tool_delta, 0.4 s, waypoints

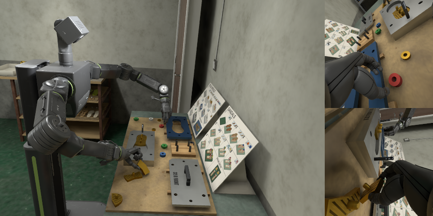R -66 652 946, 69 72 -4, 28 -21 94, 18, tips 14 18 104, 13 59 105, 5 37 57, -8 34 52, -18 33 46. L 51 650 1464, 0 100 0, -28 0 96, 38, tips 12 -14 104, 20 -65 105, 5 -65 105, -8 -34 55, -18 -33 50. Base. Camera 714, 2 36 93, 100 -6 0

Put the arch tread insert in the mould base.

R470480493503531535485t500517496i502483495m500500498r500500497l500501497 L500500500500500500499t500500500i500500500m500500500r500500500l500500500 B500500500
